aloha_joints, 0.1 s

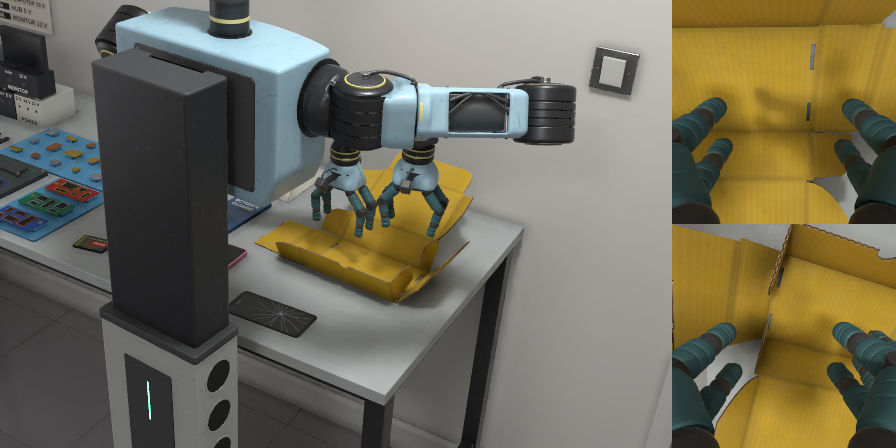R joints 92 54 -115 125 -103 70 146, 366 -183 143, 0 0 -100, -28 96 0, 71, tips 19 -43 131, 19 44 130, -19 44 130, -19 -44 130. L joints 35 9 -65 97 -145 103 158, 369 -27 90, 2 -1 -100, 2 100 -1, 86, tips 19 51 131, 19 -51 131, -19 -52 131, -19 51 131. Torso joints 790. Base. Camera -972 -871 986, 73 47 -50, 56 -83 5
[0.615, 0.149, -1.129, 1.699, -2.525, 1.795, 2.754, 0.77, 0.019, 0.051, 0.131, 0.019, -0.051, 0.131, -0.019, -0.052, 0.131, -0.019, 0.051, 0.131, 1.612, 0.949, -2.014, 2.179, -1.794, 1.221, 2.551, 0.64, 0.019, -0.043, 0.131, 0.019, 0.044, 0.130, -0.019, 0.044, 0.130, -0.019, -0.044, 0.130, 0.790, 0.000, 0.000, 0.000]

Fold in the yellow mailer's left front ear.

[0.528, 0.353, -1.124, 2.040, -2.553, 1.877, 2.842, 0.77, 0.019, 0.051, 0.131, 0.019, -0.051, 0.131, -0.019, -0.052, 0.131, -0.019, 0.050, 0.131, 1.616, 0.885, -2.059, 2.148, -1.804, 1.176, 2.163, 0.64, 0.019, -0.044, 0.131, 0.019, 0.044, 0.131, -0.019, 0.044, 0.131, -0.019, -0.044, 0.131, 0.791, 0.000, 0.000, 0.000]
